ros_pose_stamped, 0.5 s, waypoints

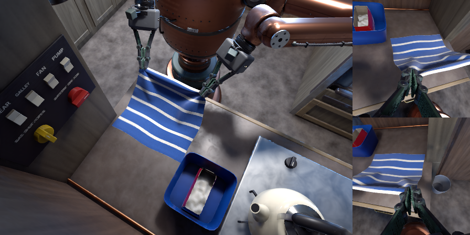R 465 -13 133, 56 21 -80, 36 -93 0, 2. L 462 239 132, 56 -27 -79, -44 -90 0, 1. Camera 847 336 758, -36 -20 -91, -49 87 0
right_pose: {position: {x: 0.4653, y: -0.0132, z: 0.1327}, orientation: {x: -0.933, y: -0.173, z: -0.311, w: 0.057}}
right_gripper: {position: 0.0024}
left_pose: {position: {x: 0.4623, y: 0.2388, z: 0.1321}, orientation: {x: 0.920, y: -0.214, z: 0.319, w: 0.075}}
left_gripper: {position: 0.0012}

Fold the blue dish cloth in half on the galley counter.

right_pose: {position: {x: 0.4488, y: 0.0057, z: 0.2663}, orientation: {x: -0.918, y: -0.170, z: -0.352, w: 0.066}}
right_gripper: {position: 0.0054}
left_pose: {position: {x: 0.4466, y: 0.2587, z: 0.2653}, orientation: {x: 0.920, y: -0.215, z: 0.319, w: 0.076}}
left_gripper: {position: 0.0000}
